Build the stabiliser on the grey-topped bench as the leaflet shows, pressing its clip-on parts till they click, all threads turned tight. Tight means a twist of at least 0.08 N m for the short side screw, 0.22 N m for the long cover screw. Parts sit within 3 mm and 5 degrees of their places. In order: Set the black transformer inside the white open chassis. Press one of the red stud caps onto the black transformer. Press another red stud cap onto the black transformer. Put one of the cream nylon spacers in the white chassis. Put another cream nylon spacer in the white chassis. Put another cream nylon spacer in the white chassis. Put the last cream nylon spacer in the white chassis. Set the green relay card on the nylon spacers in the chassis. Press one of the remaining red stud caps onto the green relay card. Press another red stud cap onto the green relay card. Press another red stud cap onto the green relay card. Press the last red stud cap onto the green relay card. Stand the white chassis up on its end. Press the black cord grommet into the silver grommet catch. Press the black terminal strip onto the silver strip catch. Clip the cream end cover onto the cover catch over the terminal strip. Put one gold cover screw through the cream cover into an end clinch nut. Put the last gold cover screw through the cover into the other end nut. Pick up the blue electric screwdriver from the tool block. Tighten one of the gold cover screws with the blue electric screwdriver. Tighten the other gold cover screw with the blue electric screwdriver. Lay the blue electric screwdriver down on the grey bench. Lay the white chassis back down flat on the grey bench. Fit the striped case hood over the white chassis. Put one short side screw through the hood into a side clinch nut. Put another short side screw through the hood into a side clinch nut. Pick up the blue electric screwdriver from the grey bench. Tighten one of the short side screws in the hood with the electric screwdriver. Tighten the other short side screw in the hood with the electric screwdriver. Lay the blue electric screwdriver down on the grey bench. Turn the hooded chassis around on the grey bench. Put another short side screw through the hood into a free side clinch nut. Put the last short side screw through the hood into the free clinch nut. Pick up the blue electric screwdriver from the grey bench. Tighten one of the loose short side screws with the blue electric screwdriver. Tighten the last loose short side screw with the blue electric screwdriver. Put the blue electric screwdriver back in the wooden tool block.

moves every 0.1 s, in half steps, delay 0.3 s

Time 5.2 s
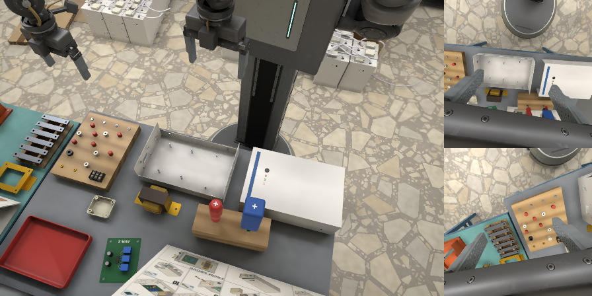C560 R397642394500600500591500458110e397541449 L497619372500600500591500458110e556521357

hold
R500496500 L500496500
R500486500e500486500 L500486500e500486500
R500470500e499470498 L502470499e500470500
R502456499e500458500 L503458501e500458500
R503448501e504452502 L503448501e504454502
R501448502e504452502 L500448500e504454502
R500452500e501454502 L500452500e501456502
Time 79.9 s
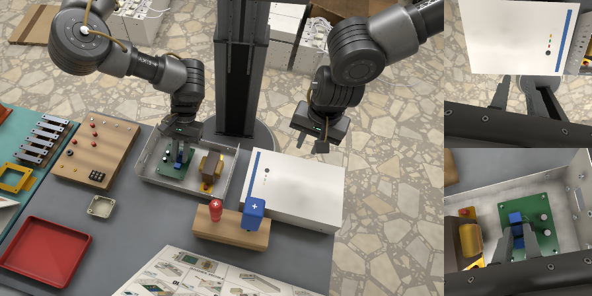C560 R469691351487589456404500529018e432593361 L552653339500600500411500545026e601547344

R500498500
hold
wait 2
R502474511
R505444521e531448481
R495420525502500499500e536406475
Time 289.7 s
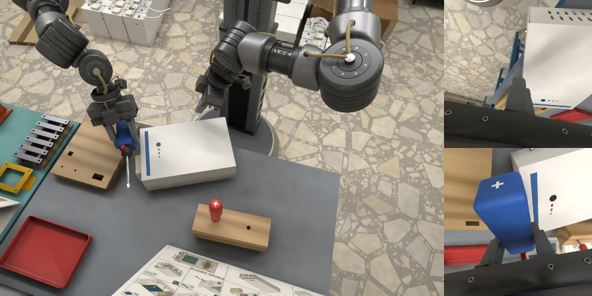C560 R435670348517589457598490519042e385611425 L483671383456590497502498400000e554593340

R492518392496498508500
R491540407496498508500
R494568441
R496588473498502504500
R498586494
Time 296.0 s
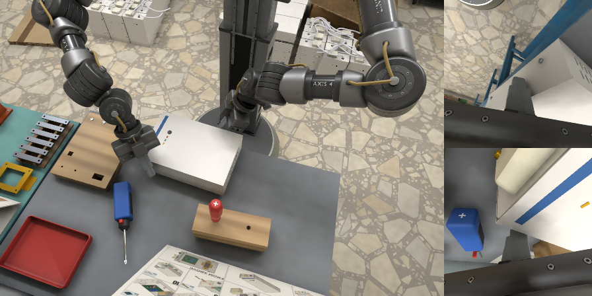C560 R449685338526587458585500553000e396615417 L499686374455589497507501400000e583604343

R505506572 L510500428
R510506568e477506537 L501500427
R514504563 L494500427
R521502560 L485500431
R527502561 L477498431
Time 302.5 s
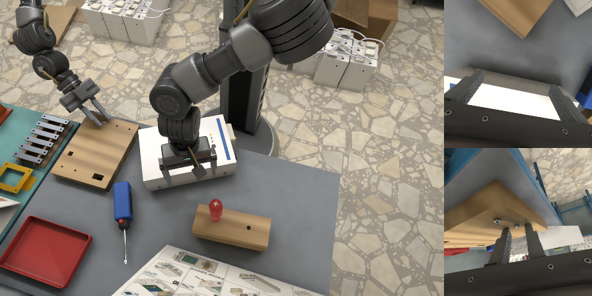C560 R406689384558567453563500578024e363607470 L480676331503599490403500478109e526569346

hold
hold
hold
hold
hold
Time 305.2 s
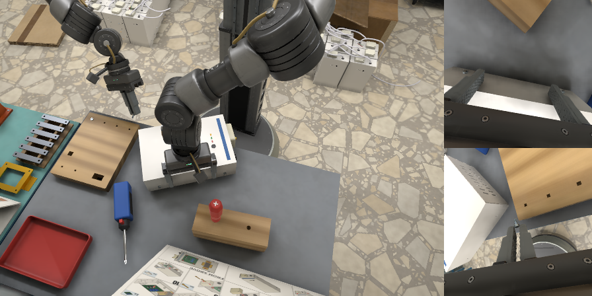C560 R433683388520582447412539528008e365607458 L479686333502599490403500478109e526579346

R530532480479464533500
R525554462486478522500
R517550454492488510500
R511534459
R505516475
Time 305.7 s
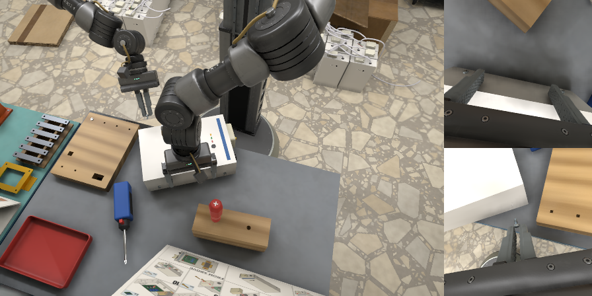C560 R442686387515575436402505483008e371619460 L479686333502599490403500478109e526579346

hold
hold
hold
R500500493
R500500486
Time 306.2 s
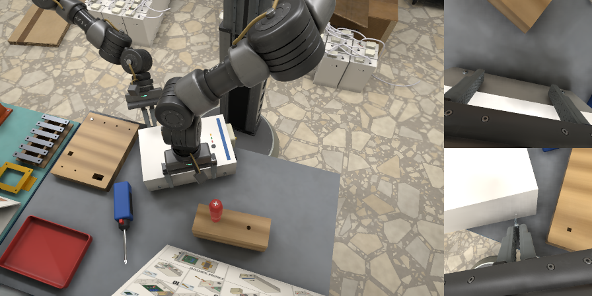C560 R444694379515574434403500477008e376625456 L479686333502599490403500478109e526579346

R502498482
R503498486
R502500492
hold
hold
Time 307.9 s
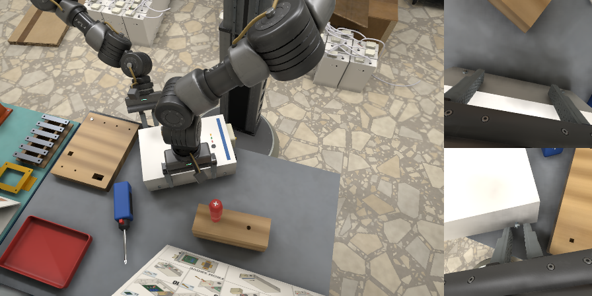C560 R445694375515574434403500478021e378625453 L479686333502599490403500478109e526579346

hold
R497478514
R491454530502502499503
R483436538504508492500e464456517
R475436538509518484500e461444510
R465458526517532472500e465442502
R457484515525542462500e473450499
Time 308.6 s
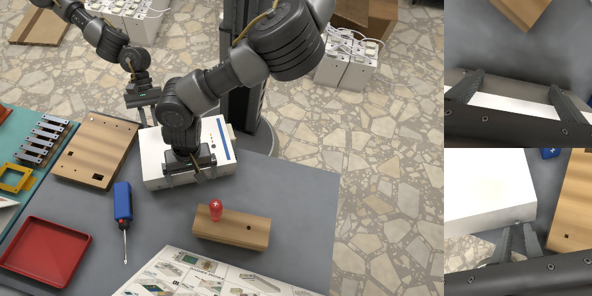C560 R444690378515574435402500478021e375622455 L479686333502599490403500478109e526579346

R453500510529546457500e478458503
R451502509527550455500e480462509
R453502510527550455500
R455500509529548457500
R454500507529548457500
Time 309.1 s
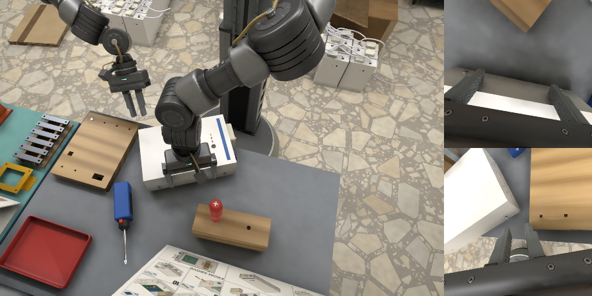C560 R435681384517580443404528509024e366609457 L479686333502599490403500478109e526579346

R457500507527548455500
R455498509527550455500
R455498509526550456500
R455498509526548456500
R457498507527548458500
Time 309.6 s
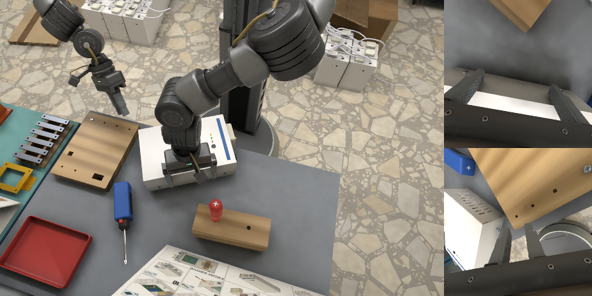C560 R422681386528584454436552557024e362602462 L479686333502599490403500478109e526579346

R457496505527548458500
R457496505526548456500
R456496506526548456500
R453496505526548456500
R455496504527548455500
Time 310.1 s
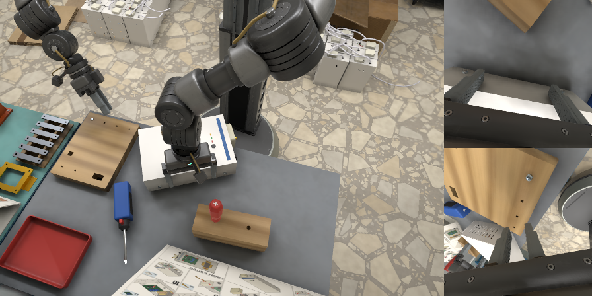C560 R411680388542581459491549587024e360599469 L479686333502599490403500478109e526579346

R456498503527548458500
R459506504525546462500
R463516503520538465500
R477530501513524477500e506512498
R491538501507512488500
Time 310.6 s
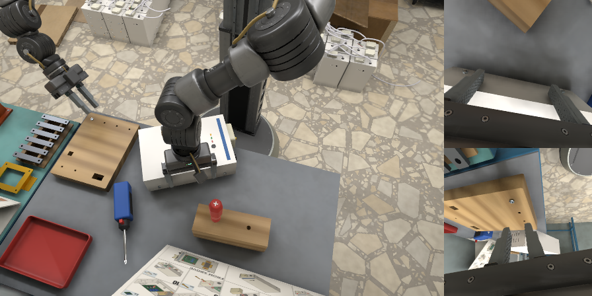C560 R399679389554572457545519587024e359599475 L479686333502599490403500478109e526579346

R497528499
hold
hold
hold
hold
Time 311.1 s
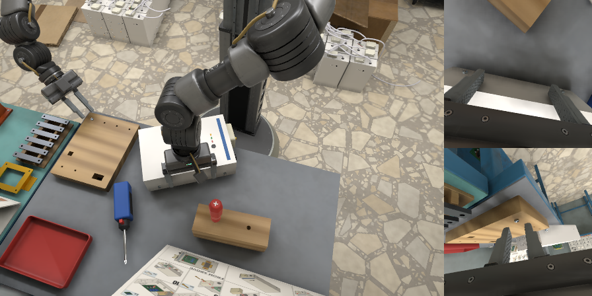C560 R393686390558567453563499578024e361603475 L479686333502599490403500478109e526579346

R512510492
R519518485
R515516487
R506506494
R503502501
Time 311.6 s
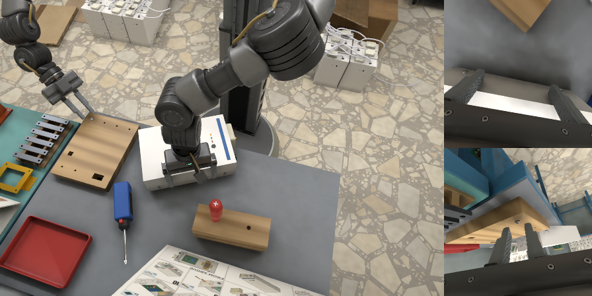C560 R394687389558567453563500578024e361603474 L479686333502599490403500478109e526579346

R501500502
R500500500501502502476
hold
R500500500500500500500
hold
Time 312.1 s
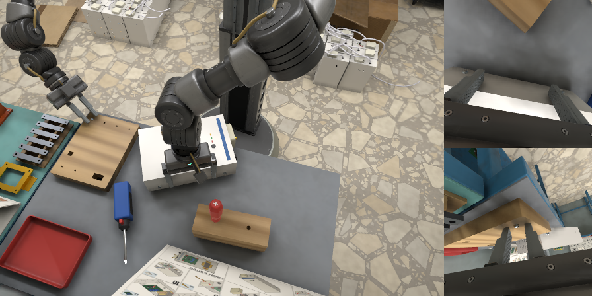C560 R396689388558567453563500578024e362605472 L479686333502599490403500478109e526579346

hold
hold
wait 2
R503470501
R507444500497498502500
R532444505487484513500
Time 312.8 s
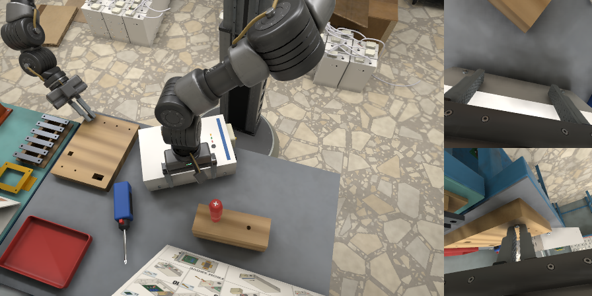C560 R396689387557567453563500577008e362605473 L479686333502599490403500478109e526579346

R563464508477468527500
R584484511469458536500
R594498511466454540500
R597506512465452541500
R598508513465452541500
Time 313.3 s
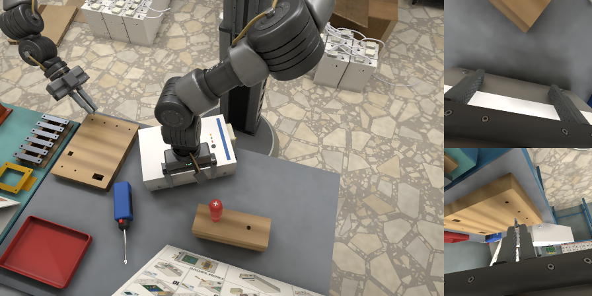C560 R402679388556569453554513583008e360601476 L479686333502599490403500478109e526579346

R597508514465452541500
R597506512465452541500e514528471
R596506510465452541500e518532466
R596506510465452541500e524540464
R597506512463452542500e530550465
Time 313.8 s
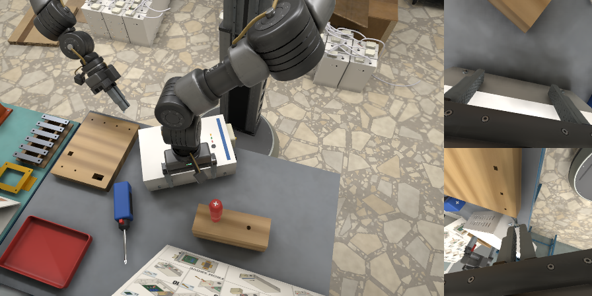C560 R427680392550573453503552585008e362605473 L479686333502599490403500478109e526579346

R596504510463452542500
R597504512463452542500
R599504510465452541500
R599506510465452541500
R598506509463452542500
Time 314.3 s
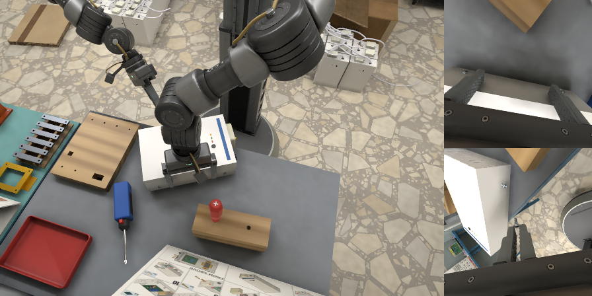C560 R453682395543574449449567554007e369617464 L479686333502599490403500478109e526579346

R596506510463452542500
R592508508466454540500e582578510
R574528488472464531500e576562502
R554552466482478520500
R533552456490488509500
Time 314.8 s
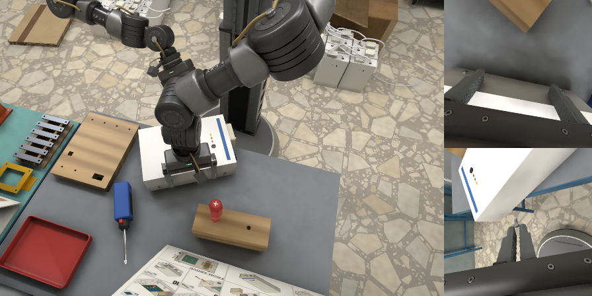C560 R478683398539572443413550503007e386636460 L479686333502599490403500478109e526579346

R515536458
R504518473
hold
hold
hold
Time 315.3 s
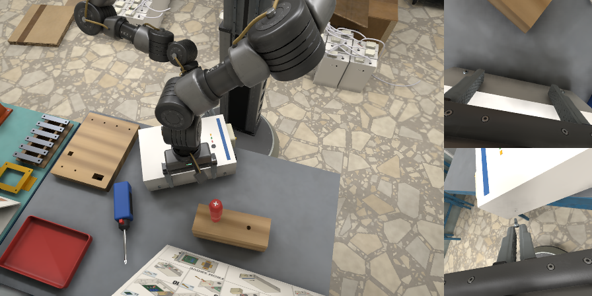C560 R491693391539570440408534480007e400646457 L479686333502599490403500478109e526579346

R499498496
R499498488501498502500
R503498486
R503500486
R502500492
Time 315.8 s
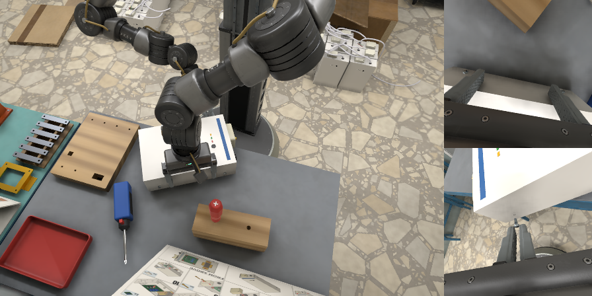C560 R491694389539570440408534480007e400646456 L479686333502599490403500478109e526579346

hold
hold
hold
R501498497
R501498494
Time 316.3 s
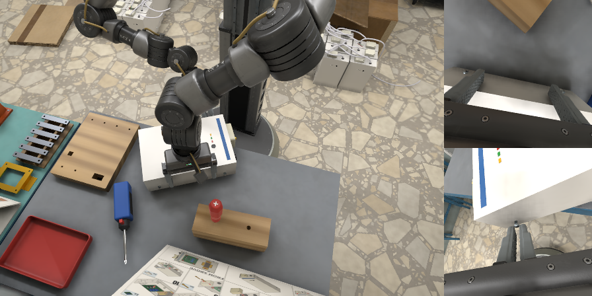C560 R492694387539570441408534479007e401646453 L479686333502599490403500478109e526579346

hold
hold
R499498498500500500513
R499500498
hold
hold
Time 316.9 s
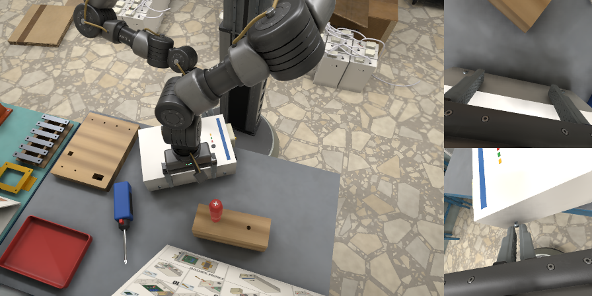C560 R492694386539571441408533479007e401645452 L479686333502599490403500478109e526579346

hold
hold
hold
R493476514
R487448523
R484420523
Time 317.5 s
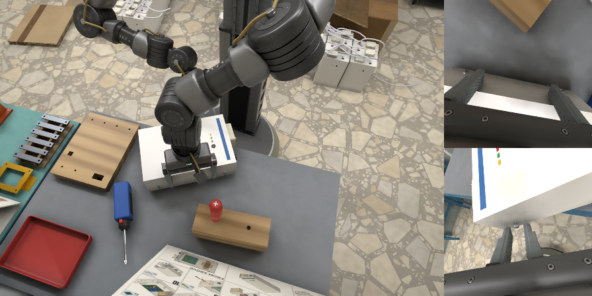C560 R492694386539571441408533479020e401645452 L479686333502599490403500478109e526579346

R486404519500502500540
R483406504504508495540
R480416492505516489540
R468436474509530482539
R457462454514546471500
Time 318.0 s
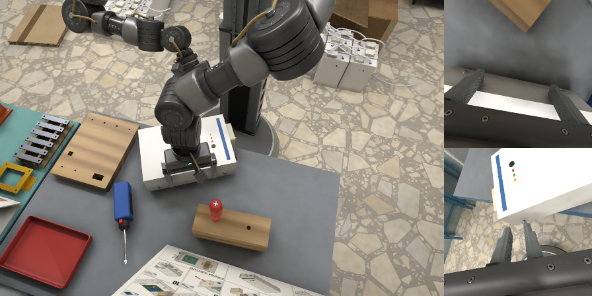C560 R489676391539570441408534480021e395641450 L479686333502599490403500478109e526579346

R449482438519556463500e479436454
R448494434520560462500e482454466
R446498430520562462500e489466476
R450502433517560462500e496478483
R450500433517560462500e498480482
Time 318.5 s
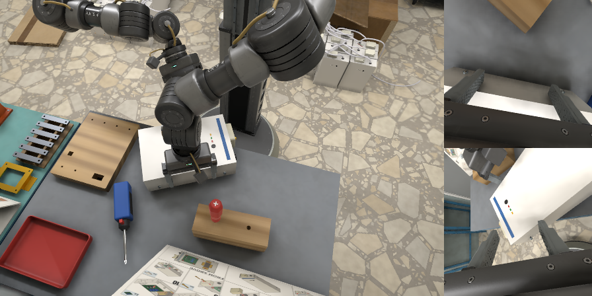C560 R479664380533569435418555518066e388624433 L479686333502599490403500478109e526579346

R451500434519560460500e503484479
R451500434517560462500e508486480
R449502435517562462500
R451502434519562460500
R451500434519560460500
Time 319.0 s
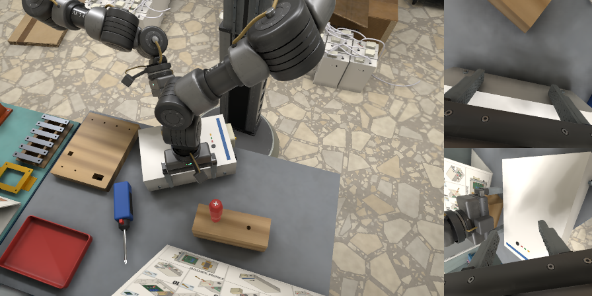C560 R465664362521571433464569563066e387617428 L479686333502599490403500478109e526579346

R449500435519560463500
R450500437519560463500
R452502436517560462500
R453502438517560462500
R452502436517562462500
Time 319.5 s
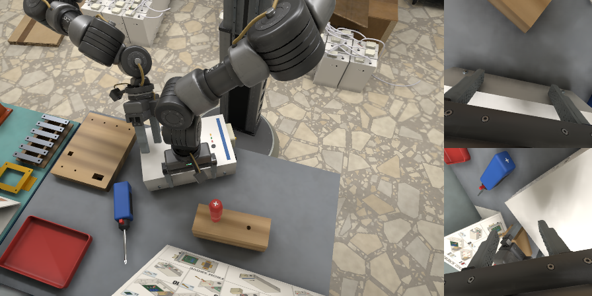C560 R452665345510577438528558577066e390615423 L479686333502599490403500478109e526579346

R453500438517562462500
R453508438517560462500
R453520438517558464500
R461536446515550468500
R471546461512538478500
